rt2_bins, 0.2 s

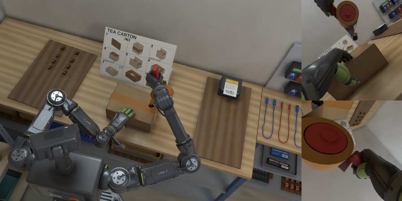R 567 -290 366, 98 -20 -7, 16 91 -37, 0, tips 1 51 116, 19 31 78, 5 42 79, -8 27 77, -18 27 76. L 414 -173 90, 57 -23 -78, -72 31 -62, 73, tips 15 -3 125, 21 -90 125, 3 -92 125, -12 -91 121, -27 -93 108. Base. Camera -348 -345 1582, 52 5 -85, 20 -98 7

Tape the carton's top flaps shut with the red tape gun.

0 123 92 126 139 127 129 255 128 128 128 128 128 128 128 128 128 128 128 128 128 128 128 128 128 128 128 128 128 100 128 128 128 128 128 128 128 128 128 128 128 128 128 128 128 128 128 128
